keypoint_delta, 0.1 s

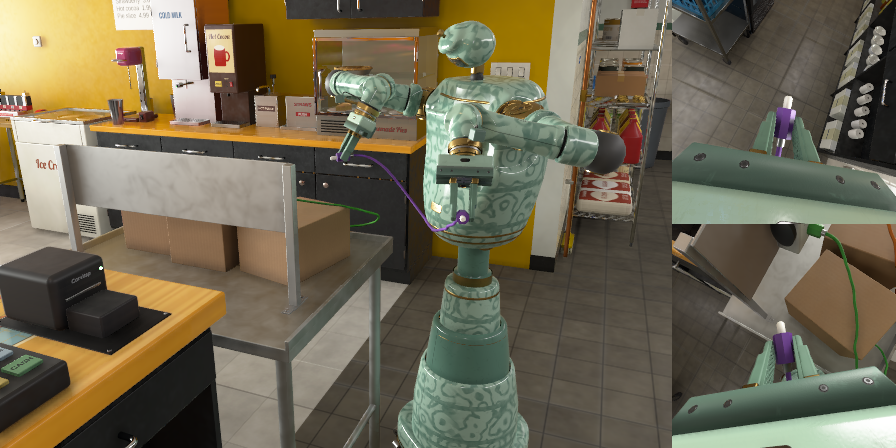R 14 362 1651, -49 86 -15, -27 1 96, 25. L 241 366 1109, -13 77 -63, -98 -1 19, 23. Base. Camera 750, -1 33 95, 100 2 0

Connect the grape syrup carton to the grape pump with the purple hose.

R500500499493500523507500476 L500500499523501495478501504 B475462499
